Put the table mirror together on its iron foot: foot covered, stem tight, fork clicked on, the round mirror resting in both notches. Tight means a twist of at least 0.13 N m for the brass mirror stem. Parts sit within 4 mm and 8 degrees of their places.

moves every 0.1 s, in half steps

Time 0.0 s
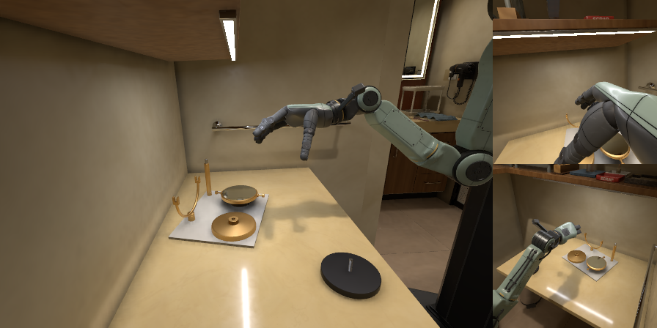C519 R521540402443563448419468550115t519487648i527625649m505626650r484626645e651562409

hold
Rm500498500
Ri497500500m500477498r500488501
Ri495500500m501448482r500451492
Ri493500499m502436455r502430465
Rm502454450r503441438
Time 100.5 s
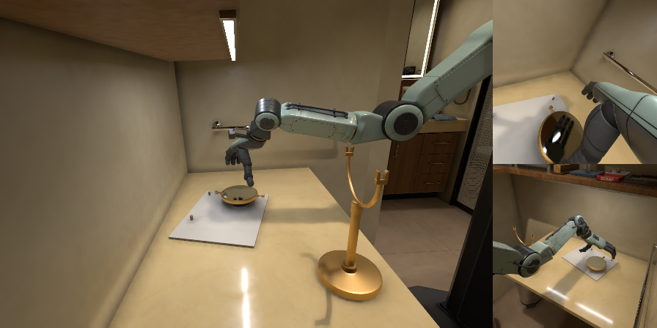C519 R491578443488599500462496592115t519457627i527654628m505654629r484653626e600530413

R496548502t500510509i500489509m500490509r500489509
R494556501t500511509i500489509m500489509r500494505
R494554501t500511507m500495504r500494504
R496546500m500495504r500496503
R496538500t500501502i501500500m500499500
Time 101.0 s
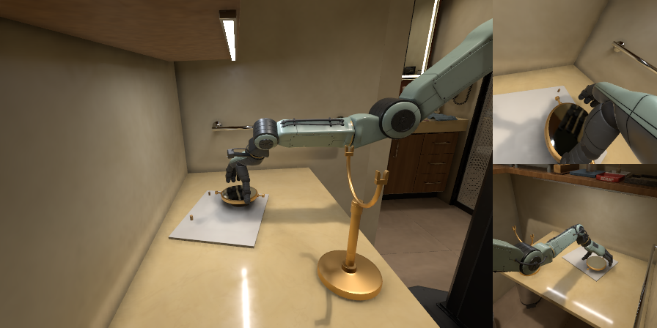C519 R490593443488599499462496592115t519474639i527640639m505641640r484640636e598528414

R496532500t500498499i500496501m500497501
R498520500t500492496i500498501m500499501
Rt500498498i500498502
Rt500503501i500500501
Ri500499501m500499501r500499501
Rt500506504i500496503m500495503r500496503
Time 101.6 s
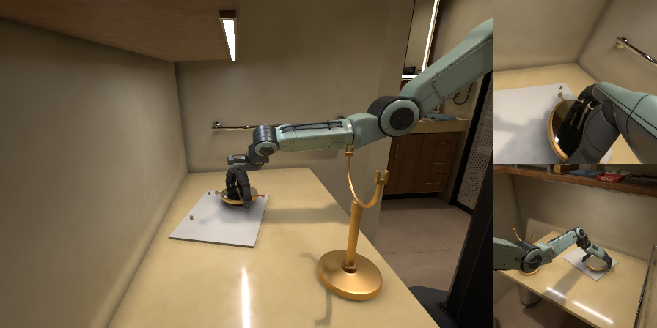C519 R489596443488599500462496592115t519473639i527638641m505639642r484640637e597527414

Rt500504503i500496503m500495503r500495503
Rt500504502i500495503m500495503r500495503
Rt500503501i500495503m500495503r500495503
Rt500502501
Rt500502501
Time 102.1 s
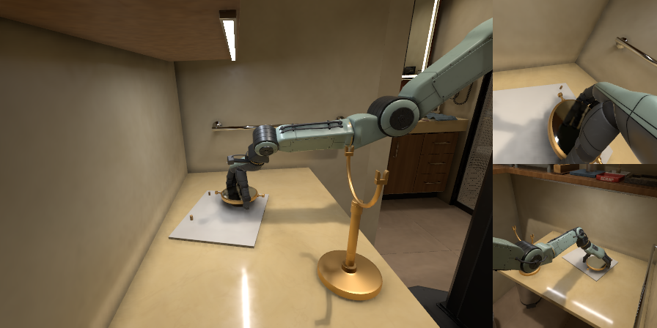C519 R489596443488599500462496592115t519479643i527631646m505631647r484632642e597527414

Rt500503502
Rt500502501i500498501
Rt500510503i500493503m500496501
Rt500517504i500488504m500493502r500493503
Rt500518504i500488504
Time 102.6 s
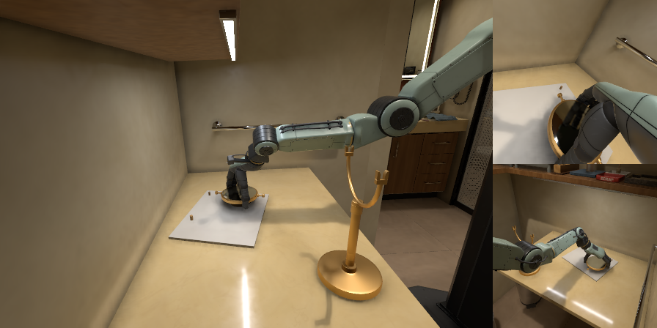C519 R489596444488599500462496592115t519485645i527628647m505628648r484630643e597527414

Rt500523504i500484504m500492501
hold
R500502500t501524504i499482505m500490502r500498500
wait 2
R500494500r500495501
R500484500
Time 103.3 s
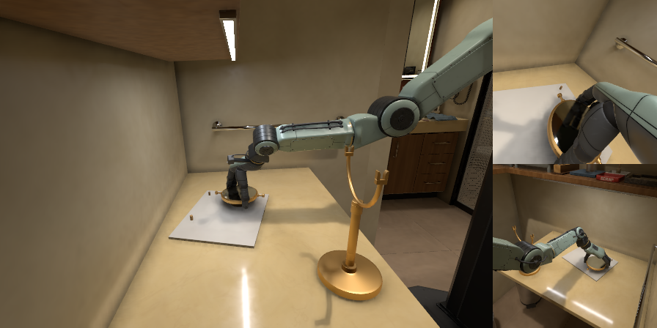C519 R489596443488599500462496592115t520486646i527628648m505627649r484623645e597527414

R498472500
R500464500
R502452498
R505442494
R510438481504494502500t498524503r500497501
